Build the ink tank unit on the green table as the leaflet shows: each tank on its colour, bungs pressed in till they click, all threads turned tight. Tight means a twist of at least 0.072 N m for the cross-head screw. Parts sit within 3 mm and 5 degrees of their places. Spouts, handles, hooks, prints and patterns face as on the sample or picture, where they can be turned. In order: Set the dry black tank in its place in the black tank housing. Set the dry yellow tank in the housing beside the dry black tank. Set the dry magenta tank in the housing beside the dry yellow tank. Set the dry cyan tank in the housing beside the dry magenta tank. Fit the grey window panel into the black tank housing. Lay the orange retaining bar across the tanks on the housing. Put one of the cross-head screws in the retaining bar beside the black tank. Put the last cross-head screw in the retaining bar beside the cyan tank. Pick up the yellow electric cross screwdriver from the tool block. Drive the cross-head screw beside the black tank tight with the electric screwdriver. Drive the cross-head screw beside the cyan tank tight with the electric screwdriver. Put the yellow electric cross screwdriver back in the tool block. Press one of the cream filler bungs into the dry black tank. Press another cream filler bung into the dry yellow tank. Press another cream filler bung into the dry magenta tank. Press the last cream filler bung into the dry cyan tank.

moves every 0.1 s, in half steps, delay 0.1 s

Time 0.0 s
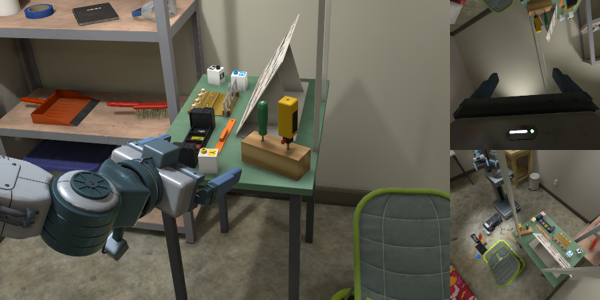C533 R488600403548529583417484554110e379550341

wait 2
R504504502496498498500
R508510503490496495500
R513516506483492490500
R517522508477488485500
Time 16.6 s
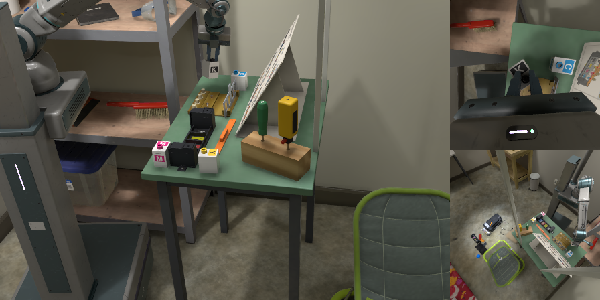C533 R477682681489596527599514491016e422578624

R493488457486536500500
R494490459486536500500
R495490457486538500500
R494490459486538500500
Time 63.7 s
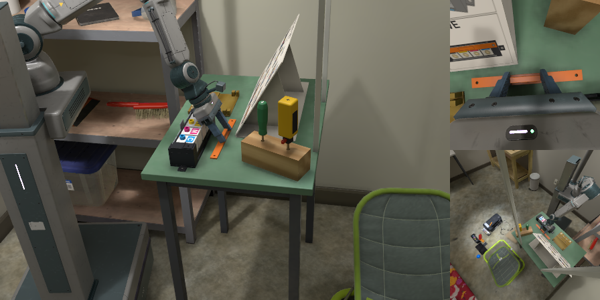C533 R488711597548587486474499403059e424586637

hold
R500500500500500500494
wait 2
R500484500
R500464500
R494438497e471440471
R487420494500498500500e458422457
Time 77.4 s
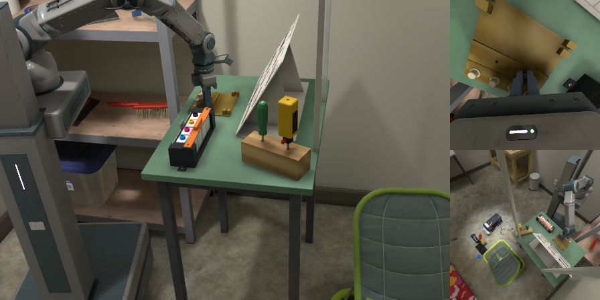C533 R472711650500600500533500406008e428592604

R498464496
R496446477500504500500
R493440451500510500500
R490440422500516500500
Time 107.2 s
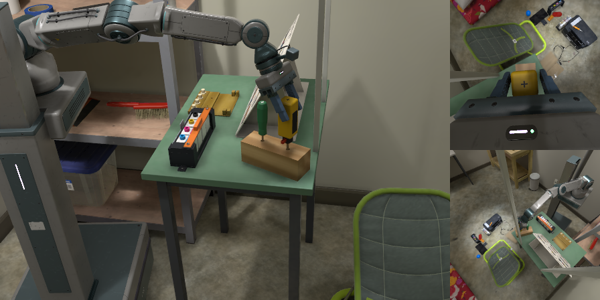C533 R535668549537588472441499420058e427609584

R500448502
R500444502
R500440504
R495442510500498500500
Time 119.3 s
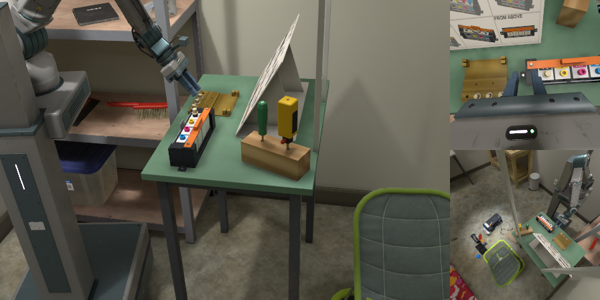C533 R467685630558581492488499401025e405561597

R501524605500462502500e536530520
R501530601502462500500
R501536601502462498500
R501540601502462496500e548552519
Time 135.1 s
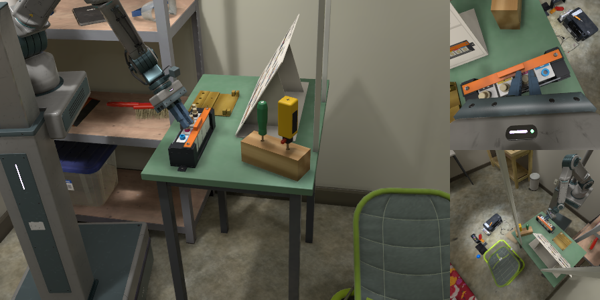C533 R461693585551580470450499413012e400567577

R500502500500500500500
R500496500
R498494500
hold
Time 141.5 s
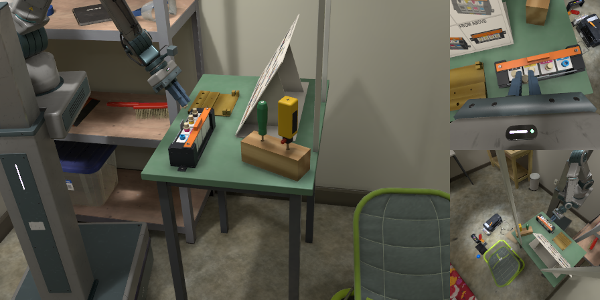C533 R459682596554580476460500408012e394557584

R495512395498514498500e481512454
R498524409e488522448
R499530437
R500530466
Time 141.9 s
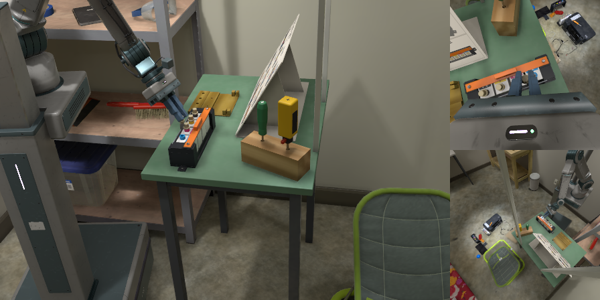C533 R458685576553580471453499412012e391561574

R501520488
hold
hold
hold
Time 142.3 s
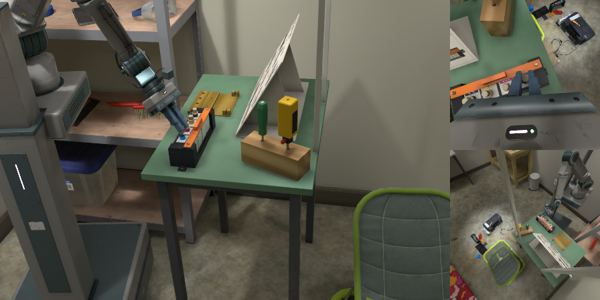C533 R459689573553580471453499412012e392563572

R500506502
R500512502502500500500
R500514500
R500510498500502500500
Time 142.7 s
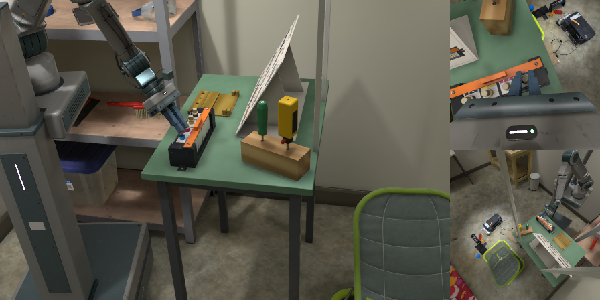C533 R459690574553580471453500412012e393565571

R500506498500506500500
R500508500500512502500
R500510498502520502500
R498514498502528502500e525512511
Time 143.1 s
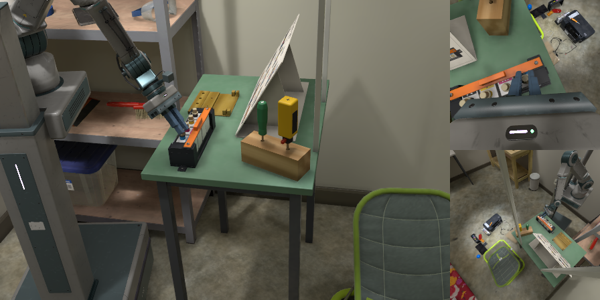C533 R459691573551580468448499415012e395565573

R498516498502530502500
R500518498502528502500
R500518498502520502500
R500518498502514500500
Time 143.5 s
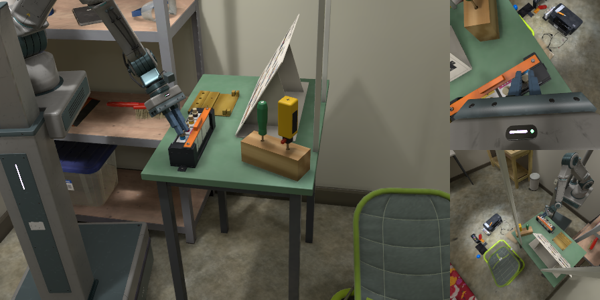C533 R458692573543580458431499427012e399566576

R502518498502508500500
hold
hold
hold
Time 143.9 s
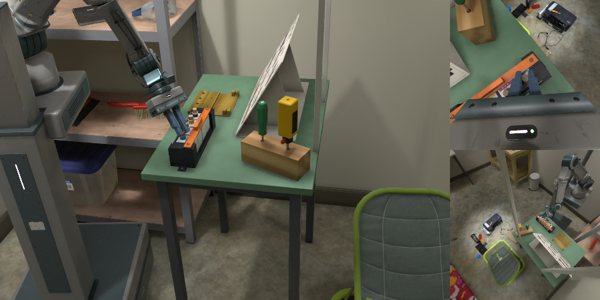C533 R458693573542580457429500430012e400567577

R500504500
R500496502500500500500
hold
hold
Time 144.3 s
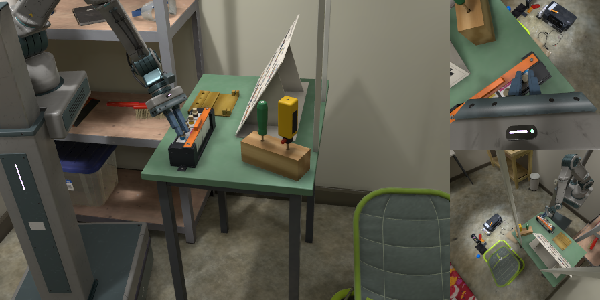C533 R458692573542580457429499430012e400567577

R498496500
hold
hold
R500498500
R500498500500500500514
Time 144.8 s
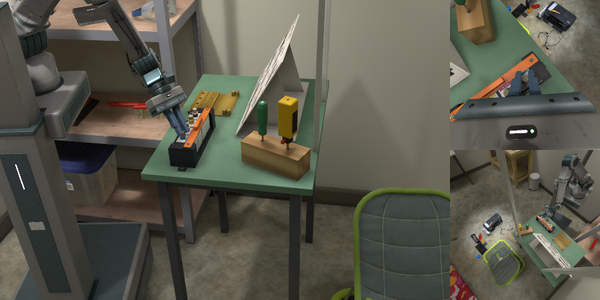C533 R458692573542580457429500430012e400567577

hold
hold
hold
hold
R498500500
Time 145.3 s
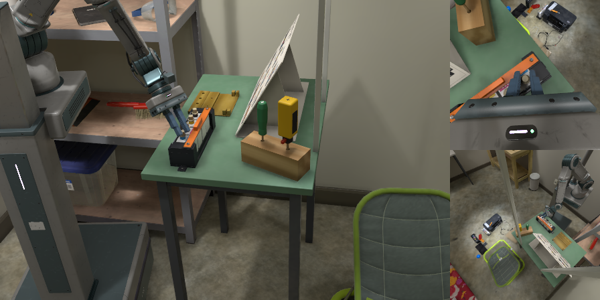C533 R458692573542580457429500430026e400566577

hold
hold
hold
R500486502e490492501
R500470502
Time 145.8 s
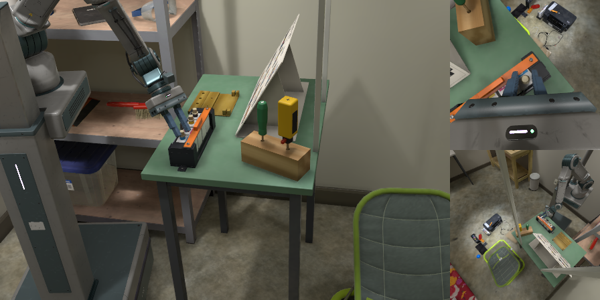C533 R458692573542580457429500430026e399566577

R496450502
R487438505500500500529
R475424511e441434542
R460418516500500500540e428428550
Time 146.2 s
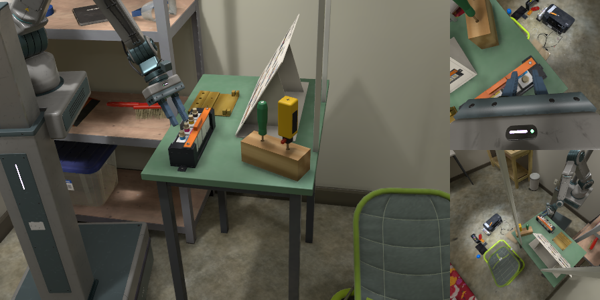C533 R456679574542580457429500430055e391556583

R456418517500500500514e423430556
R460428516e429440559
R471446511e444458548
R481464506e460474534
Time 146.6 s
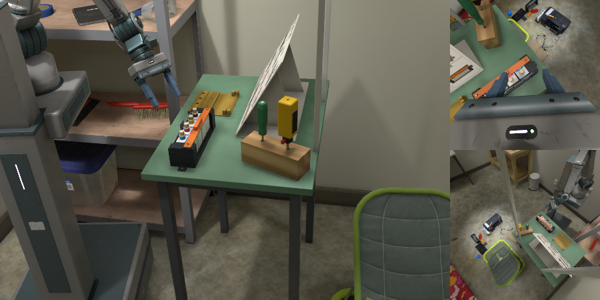C533 R448665577542580457429500430069e376543594

R492482503
R498494502
hold
hold
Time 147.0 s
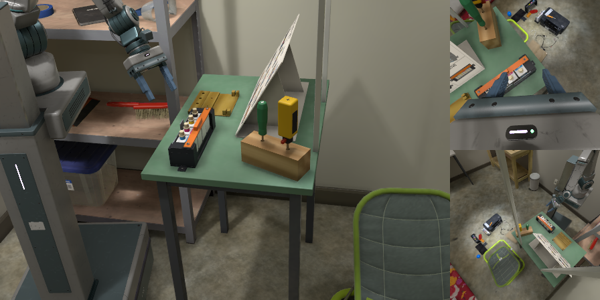C533 R447662578542580457429500430069e374542596

hold
hold
hold
hold
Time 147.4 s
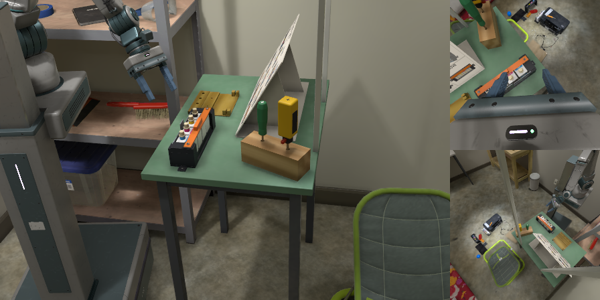C533 R447662578542580457429500430069e374542596

hold
hold
hold
hold
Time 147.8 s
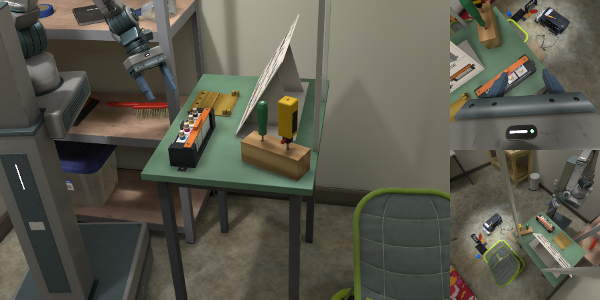C533 R447662578542580457429500430069e374542596

done
